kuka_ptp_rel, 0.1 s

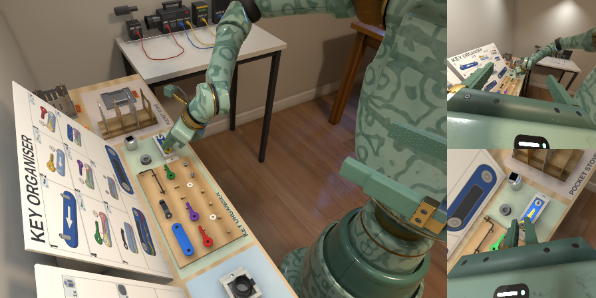R joints 55 69 -83 111 49 -87 -48, 451 -442 49, 44 -44 -78, -71 -70 0, 13. L joints 23 28 -20 143 -120 65 -42, 341 17 354, 21 -97 -7, -97 -21 -12, 110. Torso joints 366. Base. Camera 613 134 577, -37 -63 -69, -87 50 1

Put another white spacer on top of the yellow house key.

R: PTP_REL {A1 -0.01, A2 0.03, A3 0.00, A4 -0.05, A5 -0.04, A6 0.10, A7 -0.06}
R: GRIP(9.2)
